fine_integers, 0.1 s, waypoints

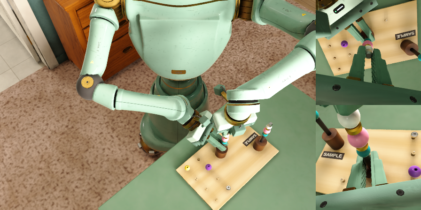R 500 156 75, 37 77 -52, 90 -44 0, 10. L 501 157 178, -11 -3 -99, -30 95 0, 12. Camera 945 10 1020, -53 -7 -84, -6 100 -5
49957,15612,7505,-20065,-12487,-11224,963,50057,15712,17778,4653,-29936,238,1205

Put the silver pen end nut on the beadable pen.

50028,15596,7529,-20130,-12579,-11250,0,50032,15682,17726,-2556,-30109,-114,9
